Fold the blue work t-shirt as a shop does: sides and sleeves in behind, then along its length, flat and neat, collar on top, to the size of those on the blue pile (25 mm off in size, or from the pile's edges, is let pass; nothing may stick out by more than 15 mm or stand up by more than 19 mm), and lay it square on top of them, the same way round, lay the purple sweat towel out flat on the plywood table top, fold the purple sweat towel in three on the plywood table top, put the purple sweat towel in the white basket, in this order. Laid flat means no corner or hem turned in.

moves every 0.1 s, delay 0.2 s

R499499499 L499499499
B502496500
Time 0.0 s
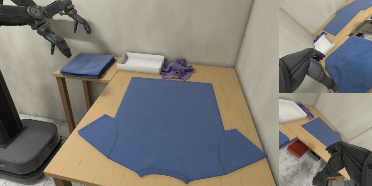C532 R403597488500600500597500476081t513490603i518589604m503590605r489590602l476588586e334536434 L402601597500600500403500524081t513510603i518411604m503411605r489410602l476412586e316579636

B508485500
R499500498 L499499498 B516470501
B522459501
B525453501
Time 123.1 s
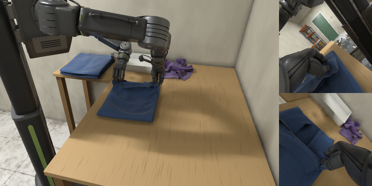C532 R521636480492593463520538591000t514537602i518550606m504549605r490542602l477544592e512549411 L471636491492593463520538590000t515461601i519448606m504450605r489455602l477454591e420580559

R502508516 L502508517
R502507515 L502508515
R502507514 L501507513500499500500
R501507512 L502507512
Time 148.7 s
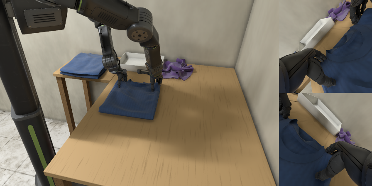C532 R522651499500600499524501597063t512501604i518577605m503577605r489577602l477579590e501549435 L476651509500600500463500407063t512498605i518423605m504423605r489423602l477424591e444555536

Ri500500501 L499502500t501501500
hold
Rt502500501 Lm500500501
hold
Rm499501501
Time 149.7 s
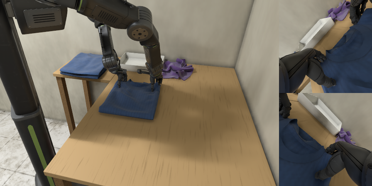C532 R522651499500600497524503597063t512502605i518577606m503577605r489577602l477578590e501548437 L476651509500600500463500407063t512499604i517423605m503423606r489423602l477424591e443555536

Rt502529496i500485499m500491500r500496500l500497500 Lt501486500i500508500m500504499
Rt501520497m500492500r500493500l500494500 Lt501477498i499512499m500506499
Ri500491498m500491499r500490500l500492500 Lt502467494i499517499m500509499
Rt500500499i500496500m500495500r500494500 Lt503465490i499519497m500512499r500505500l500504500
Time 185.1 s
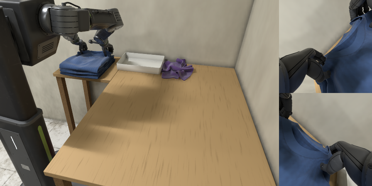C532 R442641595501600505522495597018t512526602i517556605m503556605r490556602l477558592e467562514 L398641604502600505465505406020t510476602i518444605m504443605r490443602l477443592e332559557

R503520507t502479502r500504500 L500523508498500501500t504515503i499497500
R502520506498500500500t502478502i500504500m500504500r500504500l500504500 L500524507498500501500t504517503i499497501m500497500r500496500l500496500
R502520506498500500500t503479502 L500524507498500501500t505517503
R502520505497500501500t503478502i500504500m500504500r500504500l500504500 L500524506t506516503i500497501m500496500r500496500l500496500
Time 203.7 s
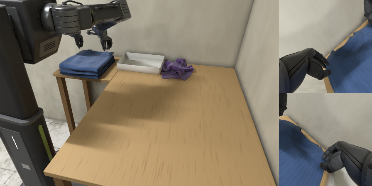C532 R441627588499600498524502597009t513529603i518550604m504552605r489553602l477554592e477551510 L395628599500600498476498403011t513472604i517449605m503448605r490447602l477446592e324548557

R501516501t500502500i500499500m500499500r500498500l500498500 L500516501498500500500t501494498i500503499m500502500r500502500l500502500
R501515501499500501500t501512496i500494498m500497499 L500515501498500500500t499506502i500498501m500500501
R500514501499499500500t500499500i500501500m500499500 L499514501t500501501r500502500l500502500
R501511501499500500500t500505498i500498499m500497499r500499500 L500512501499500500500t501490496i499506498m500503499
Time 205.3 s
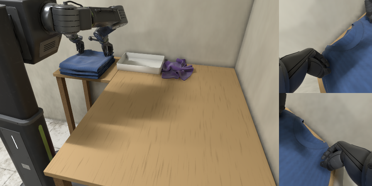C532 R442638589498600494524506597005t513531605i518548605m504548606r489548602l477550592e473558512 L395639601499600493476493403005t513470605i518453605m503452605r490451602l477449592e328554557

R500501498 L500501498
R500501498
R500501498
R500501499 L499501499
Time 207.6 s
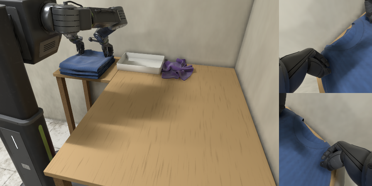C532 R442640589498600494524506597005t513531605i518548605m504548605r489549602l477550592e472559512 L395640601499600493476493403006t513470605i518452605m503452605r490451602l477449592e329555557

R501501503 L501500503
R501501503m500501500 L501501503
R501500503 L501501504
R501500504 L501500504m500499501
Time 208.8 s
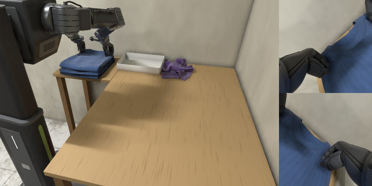C532 R443640594498600494524506597004t513531605i517547605m503548605r489549602l477550592e469561513 L396640605499600493476493403005t513470605i517452605m503453605r490451602l477449592e331556557

R501501505m500502501 L501501506
R501501505 L501501505
R502501505 L501501505m500497502
R502501505 L501501505i501496502
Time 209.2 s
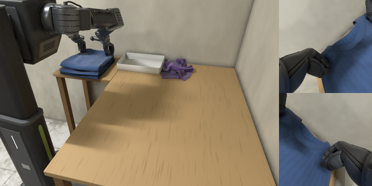C532 R443640595498600494524506597005t513531605i518548605m503548605r489549602l477550592e468561514 L396640607499600493476493403005t513470605i517452605m504453605r490451602l477449592e332557557

R501501505i500505502 L501501506
R501501505 L501501506m499496501
R501501505 L501501505
R501501504m501503502 L501501505i500495502
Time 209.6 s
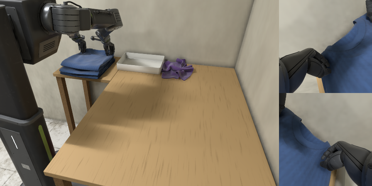C532 R444640597498600494524507597005t513531605i518548605m503548605r489549602l477550592e466562514 L396640609499600493476493403005t513470605i518453605m504453605r490451602l477449592e334557557

R501501504 L500501504m500496501
R501501503 L500501504i500494501
R501501503i500506501 L500501503
R501501503 L500501503
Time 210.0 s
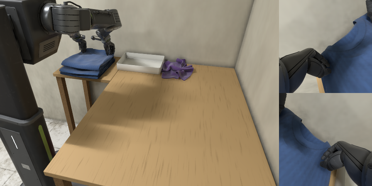C532 R444640599498600494524506597005t513531605i518548605m504548605r489549602l477550592e465563515 L397640611499600493476493403005t513470605i518453606m503452605r490451602l477449592e335558557

Rm499503501 L501501503
hold
R500501500
Li500494502m500497502
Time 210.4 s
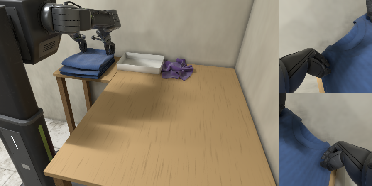C532 R444640600498600494524506597005t513531605i517549605m504548605r489549602l477550592e464563515 L397640612499600493476493403006t513470605i518452605m503451605r490451602l477449592e335558557

Ri501504501
Lm500498502
Lm500498501
Ri500503501 Li501495501
Rm500502500
hold
R500500499t500498500i500505501m500504500r500502500l500502500 L500500499t500502500i501493501m500496501r500498500l500499500
R500496499m500504501 L500496499i500493501
R500491499t500497500i501507501m500506501r500504500l500503500 L500491499t500503500i500491501m500494501r500497500l500497500
R500487499500499500500r500503500 L500487499500501501500
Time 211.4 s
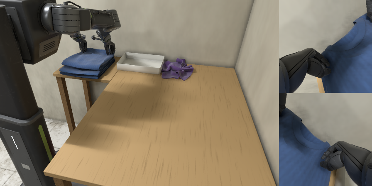C532 R444640600498600494524506597007t513530605i517549605m503550605r489549602l477551592e464563515 L397640612499600493476493403007t513470605i518451605m503451605r490450602l477449592e335558557

R500484498501498500500t500497500i500506501m500505501r500503500l500503500 L500484498501502500500t500503500i500494500m500495500r500498500l500497500
R499482496501497500500i500504500m500501500r500501500l500502500 L499482496501503500500t500502500m500499499
R499482493502497500500t500497500i499500499r500502500l500502500 L498482494502504500500t500502500i500501499r500498500l500498500
R498481491502496500500t500498500i500497499 L498481492502505500500i500503500
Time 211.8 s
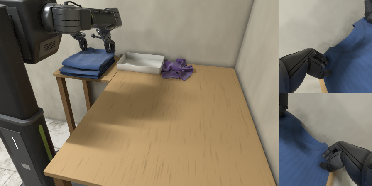C532 R444636600498600494522506597016t513527605i518556606m503555606r489553602l477554592e466561515 L397636612499600494475494403017t513473605i518443606m503445606r489448602l477446592e334556557

R498482489502495500500t500497500i500498499m500500499r500503500l500503500 L498482490502505499500t500503500i500502500m500499500r500497500l500497500
R497482487502494500500r500502500l500502500 L497482488502505499500i500501500
R497483485502494499500t500497500i500502500m500502500r500503500l500503500 L497483485503506499500t500503500i500499500m500498500r500497500l500497500
R496486484503494499500 L496486484503507500500t500502500
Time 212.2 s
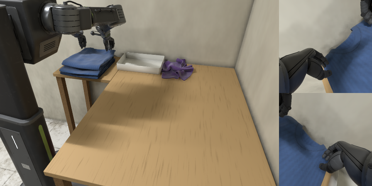C532 R444631598499600497518504598018t513524605i518555605m503555605r489555602l477556592e470557513 L396630610499600496470496405018t513475605i518444606m503445605r489445602l476443592e330552557

R496488483503493500500t500498500i500502500m500502500l500502500e514489493 L496488483503507499500t500502500i500498500m500498500r500498500e486491498
R496491482503492501500 L495491483502508499500e487491499
R497492481503491501500t500499500i500502500m500502500r500501500l500502500 L495492482502509498500t500502500r500499500l500499500
R497493480503489501500i500501500l500501500 L495493480502511498500t500501500m500499500
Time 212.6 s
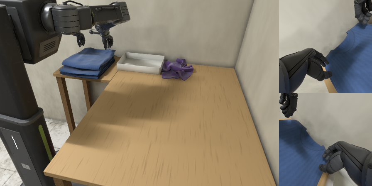C532 R443626593500600500510500599022t512522605i518557605m503557605r489557602l477559592e476553510 L395626605500600500463500407022t512478605i518443606m503443605r489443602l476441592e324549557

R497494479503489501500t500498500i500502500r500502500l500502500 L494494479502511498500t500502500i500499500m500499500r500499500l500498500
R497494477503488501500i500501500m500501500r500501500l500501500 L493494478503512498500t500501500r500499500
R497495476504488501500i500501500m500501500r500502500l500501500 L493495477503512497500t500502500i500498500m500498500r500498500l500498500
R498495474504488501500i500501500m500501500r500501500l500501500 L492495475503512497500m500499500
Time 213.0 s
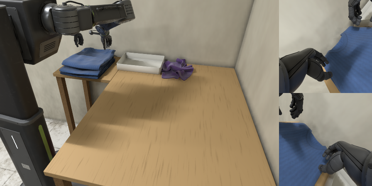C532 R441624587499600504499496600025t512521604i518558605m503558605r489559602l477560592e482551506 L394624599502600503452503412025t512480605i518442606m503442605r489442602l476440592e318546556

R498495473504488501500t500499500m500502500r500501500 L491495475502512497500m500498500l501498500
R498495472503488501500i500501500m500501500r500501500l500501500 L491495474502512497500i500499500r500499500
R498496472503487501500t500498500i500502500m500502500l500502500 L491496474503513497500t500501500i500499500r500499500e479498492
R497496472503487502500m500501500r500501500 L491496473503513497500m500499500r500499500l500499500
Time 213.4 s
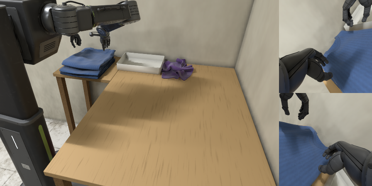C532 R441622579497600509485491598027t512520604i518559605m503560605r489560602l477561592e489550499 L391622592506600506440508420028t512481605i518440606m503440605r489440602l477438592e309547554

R497497472504487502500t500498500m500502500r500502500l500502500 L490497473503513498500t500502500i500498500m500499500r500498500l500499500
R497497472504487502500m500501500 L490497473503513498500
R497498472504487501500t500498500i500501500m500501500l500501500e513495482 L491498473503513497500t500502500m500498500l500498500
R497498473504487501500m500501500r500501500l500501500e511494484 L492498474502513497500r500499500
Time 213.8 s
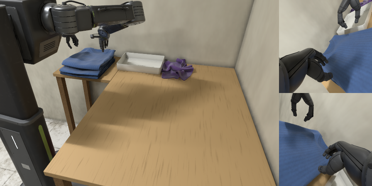C532 R439621570494599512471487595031t512518604i518561605m503561605r489562602l477563592e494550492 L388621583510599508430513430031t512482605i518439606m503439606r489438602l477437592e302546551

R497499475504487501500i500502500r500501500l500501500e509496486 L492498476502513497500t501502500i500499500r500499500
R497499477503488501500t501499500m500501500l500501500 L493498478503512497500
R497499478503487502500 L493499479503513497500
R496499479503486502500 L494500479502514497500
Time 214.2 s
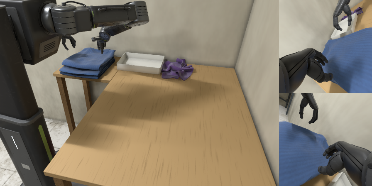C532 R438620562492598516457482588034t512516604i518563605m503563605r489563602l477565592e499549486 L385620575514598510421517442034t512484605i518438606m503437606r489437602l477435592e295547547

R497500480503485503500 L494501481501515496500
R496501482503484503500 L495501482501516496500
R497502483503483504500 L495502484501516495500
R497503484503484504500 L496502485501516495500
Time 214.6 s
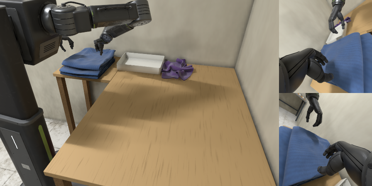C532 R437620555486597518444477580035t513516604i518563605m503563605r489563602l477565592e501547482 L383620569520598510413522456035t513484605i518437606m503437606r489437602l477435592e289548544

R497503485503484504500 L496503485500516496500
R497503486502485503500 L496503486500516496500
R498503487502485503500 L496503486500515496500
R498504487502486503500 L496504488501514496500
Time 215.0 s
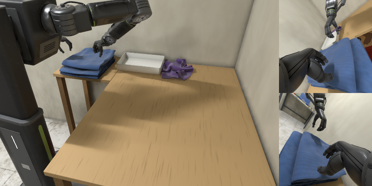C532 R436621550479596519431472567035t513516604i518563605m503563605r489563602l477565592e501542482 L382621564526596506408527473035t513485605i518437606m503437606r489437602l477435592e287546543

R498504488502487503500 L497504489501513497500
R498504489502488502500 L497504489501512497500
R499504490502488502500 L497504489500512497500
R499504490502489502500e496501507 L497504491500511497500
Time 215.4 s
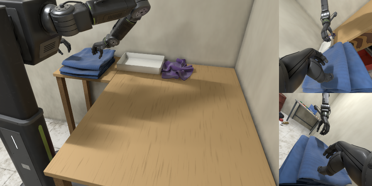C532 R435623546473595517423468555035t513516604i518563605m503563605r489563602l477565592e499538485 L381622560531595503406531488035t513485605i518437606m503437606r489437602l477435592e288544543

R498504491501489502500e498504505 L498503492500511497500
R499504492501491502500e499504503 L498503492500509498500
R499504492501491502500e499505503 L498503493501509498500
R499503493501492502500e499505503 L498503494501508498500e502504501
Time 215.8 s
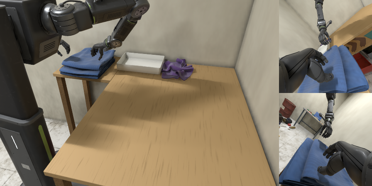C532 R434624544469594516417465544035t513516604i518563605m503563605r489563602l477565592e498537487 L380624557535594498406535500035t513485605i518437606m503437606r489437602l477435592e289543544

R499502494501493501500e500505501 L499503495501507498500
R499501496501496501500e499504502 L499502496
Re499503502
hold
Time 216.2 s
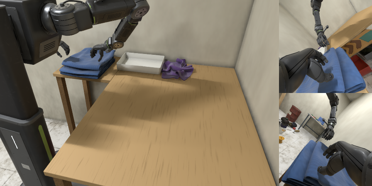C532 R434625542466593514414463536035t513516604i518563605m503563605r489563602l477565592e497539487 L380625555536593496407537509035t513485605i518437606m503437606r489437602l477435592e290544544

hold
hold
R499500500 L501500500
R497500504 L504500503
R494500508e495505508 L509500506
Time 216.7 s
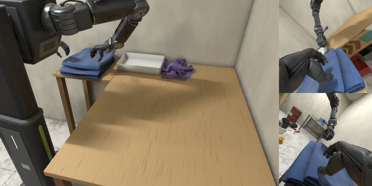C532 R434625542465593514414462535035t513516604i518563605m503563605r489563602l477565592e498540487 L380625555537593496408537510035t513485605i518437606m503437606r489437602l477435592e290544544

R491500513e494509510 L514500510
R490501517e494511510 L518501513
R489503520e491513514 L520503516
R489505521e491516514 L520505518
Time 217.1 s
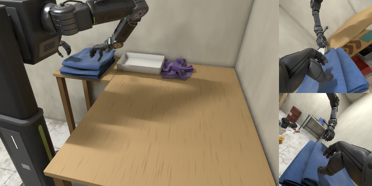C532 R432625544465593514414462535035t513516604i518563605m503563605r489563602l477565592e497541489 L382625557537593496408537510035t513485605i518437606m503437606r489437602l477435592e292544546

R490507521e491517514 L519506518
R493508520 L517507518
R496510518501500499500 L513509517
R499510515 L509510516
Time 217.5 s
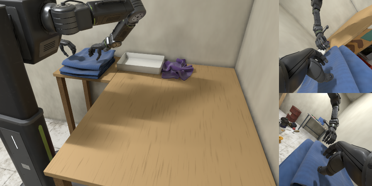C532 R429627551465593513414462535035t513516604i518563605m503563605r489563602l477565592e494545493 L389627563537593496408537510035t513485605i518437606m503437606r489437602l477435592e300546550

R501513513 L506513514
R502515510e495520504 L503516512
R502515508e495521504 L502516509
R502513505e495517504 L502515506
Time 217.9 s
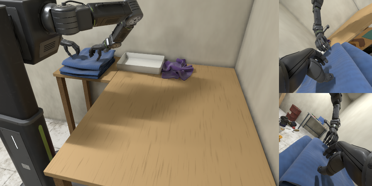C532 R428631557466593514414463534035t513516604i518563605m503563605r489563602l477565592e491549497 L393630569537593496408537510035t513485605i518437606m503437606r489437602l477435592e305549552

R501508503 L501509503
R501504501
R500501500
L500500499
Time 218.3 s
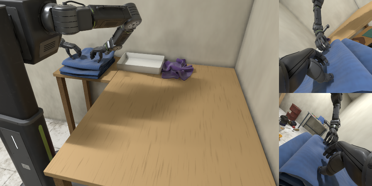C532 R429635560466593514414463534035t513516604i518563605m503563605r489563602l477565592e489554498 L393635571537593496408537510035t513485605i518437606m503437606r489437602l477435592e308553553

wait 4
L500499499
L500498500
hold
hold
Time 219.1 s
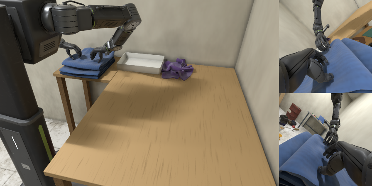C532 R429636560466593514414463534035t513516604i518563605m503563605r489563602l477565592e489555498 L393636572537593496408537510035t513485605i518437606m503437606r489437602l477435592e308553553

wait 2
L500500499
R499500499 L500501499
R499501499
R499502499 L501501498
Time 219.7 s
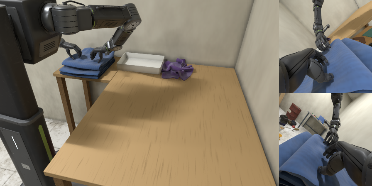C532 R429636560466593514414463534035t513516604i518563605m503563605r489563602l477565592e489555498 L394636572537593496408537510035t513485605i518437606m503437606r489437602l477435592e308553553

hold
R499501499
R499501499 L500500499
R499501499
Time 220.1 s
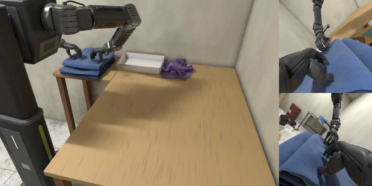C532 R429637560466593514414463534035t513516604i518563605m503563605r489563602l477565592e489555499 L394636572537593496408537510035t513485605i518437606m503437606r489437602l477435592e309553553

R499501499
R499501500 L500500499
R499501500 L501501499
R499501499
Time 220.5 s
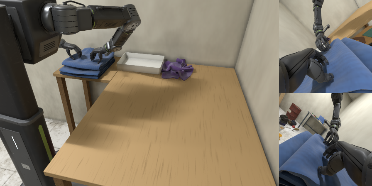C532 R428637560466593514414463534035t513516604i518563605m503563605r489563602l477565592e489556499 L394636572537593496408537510035t513485605i518437606m503437606r489437602l477435592e309554553

R499501499 L501501499
R499501499
hold
Rt499500500
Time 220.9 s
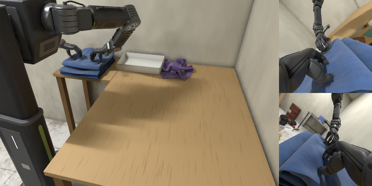C532 R428638560466593514414463534035t513516604i518563605m503563605r489563602l477565592e488556499 L394637572537593496408537510035t513485605i518437606m503437606r489437602l477435592e309554553

R500500499
Lt499500500
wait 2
R500500499t500499500 L500501499
R500501499 L500503499
R499503499 L500505499
R499504499 L500505499
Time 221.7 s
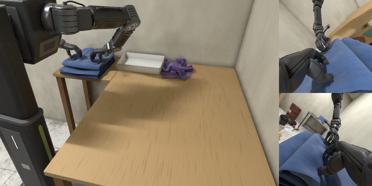C532 R428638560466593514414463534035t513516604i518563605m503563605r489563602l477565592e488556499 L394637572537593496408537510035t512485605i518437606m503437606r489437602l477435592e309554553

L500504499
hold
L500500499
Lt501500500
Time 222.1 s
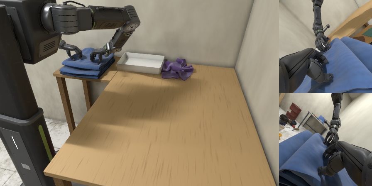C532 R428639560466593514414463534035t513515604i518563605m503563605r489563602l477565592e488557499 L394639572537593496408537510035t512485604i518437606m503437606r489437602l477435592e310555553

hold
L500501499
L500501499500500499500
hold
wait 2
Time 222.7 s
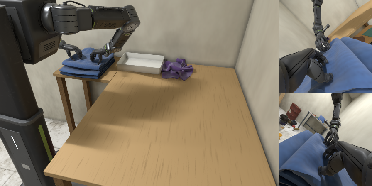C532 R428639560466593514414463534035t513515604i518563605m503563605r489563602l477565592e488557499 L394639572537593496408537510035t512484604i518437606m503437606r489437602l477435592e309555553

hold
hold
Rt500500501
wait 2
Rt500499500 L500500499
R499501498 L500500497
R499501496500500501500 L499500496
R499501495 L499500494
R498501493 L499501493
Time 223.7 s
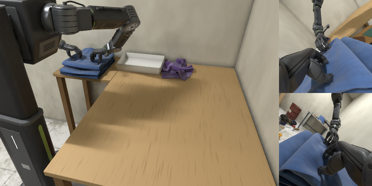C532 R428639560466593514414463534035t513516605i518563605m503563605r489563602l477565592e488557499 L394638571537593496408537510035t512484604i518437606m503437606r489437602l477435592e309556553

R498501492 L498500491t502501501
R498501491 L498500490
R498501491t503498500 L498500489t503502501
R498501491 L498501489
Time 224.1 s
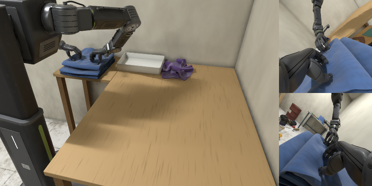C532 R428639559465593514414463534034t510516604i518563605m503563605r489563602l477565592e489557498 L394639570537593496408537510034t511483604i518437606m503437606r489437602l477435592e308556553

R498501491t504497500 L498501488t504503500
R498501491t504497501 L498501489
R497501490t504497501 L498501489t504504500
R498501491t504497501 L498501490
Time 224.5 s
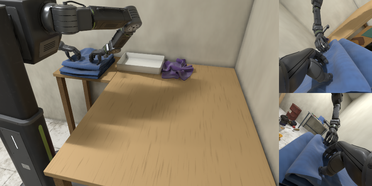C532 R427639556465593514414463534034t511517604i518563605m503563605r489563602l477565592e490557497 L393639567537593496408537510033t511483605i518437606m503437606r489437602l477435592e306556552

R498502491 L498501490
R499502493 L498501491t504504501
R499501494t505496500 L498501492
R499501495 L499501494
